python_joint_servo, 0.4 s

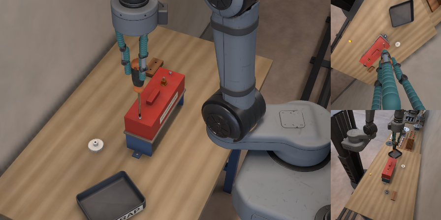R joints -23 38 1 107 -25 86 144, 468 -10 316, 0 0 -100, 8 100 0, 31. Torso joints 803. Base. Camera 70 694 1059, 28 -61 -74, -91 -42 0
arm.servo_j([-0.398, 0.662, 0.013, 1.860, -0.435, 1.504, 2.517])
arm.gripper.move(0.031)
torso.move(0.803)
base.move(0.000, 0.000, 0.000)

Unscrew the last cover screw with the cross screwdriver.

arm.servo_j([-0.343, 0.588, 0.001, 1.899, -0.420, 1.471, 2.146])
arm.gripper.move(0.020)
